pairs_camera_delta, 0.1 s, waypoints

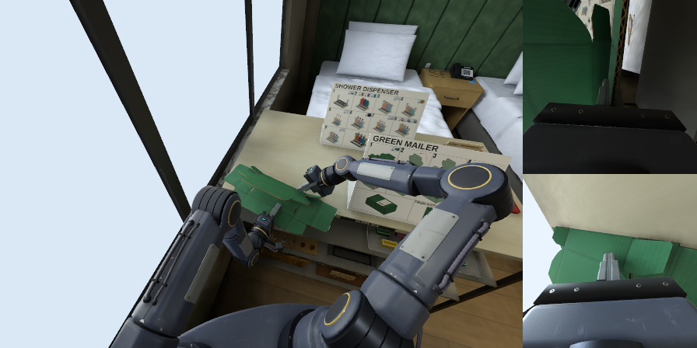R 159 59 866, -56 35 76, 66 73 15, 0. L 67 133 865, 53 -62 58, 0 68 73, 3. Base. Head -12 47. Camera 726, 0 -68 -73

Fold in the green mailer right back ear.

R: position x=-7 y=+15 z=+14 rotation rx=-3.0 ry=+9.4 rz=-7.6 | L: position x=+8 y=-5 z=+4 rotation rx=+0.0 ry=-0.2 rz=-0.5 grip=-2 | base forward=+0 left=+0 turn_left=+0.0 | head pan=-0.5 tilt=+0.1
